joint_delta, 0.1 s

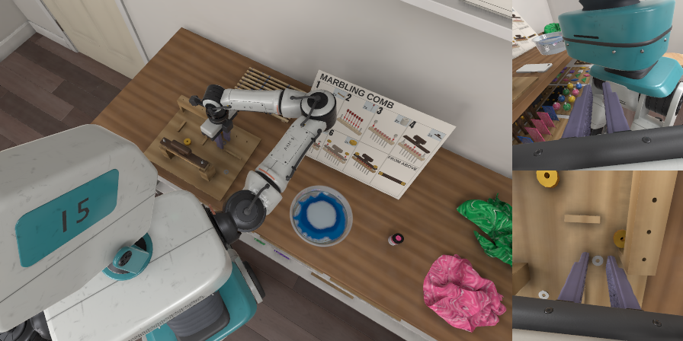R joints 111 70 -122 116 -89 75 22, 390 -338 21, 0 0 -100, 39 -92 0, 29. L joints 78 57 -106 105 -25 79 69, 234 115 94, -70 -67 -25, -69 72 1, 17. Torso joints 298. Base. Camera -125 -171 993, 34 -20 -92, -51 -86 0

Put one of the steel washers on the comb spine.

R496499499499497496501497 B500500500
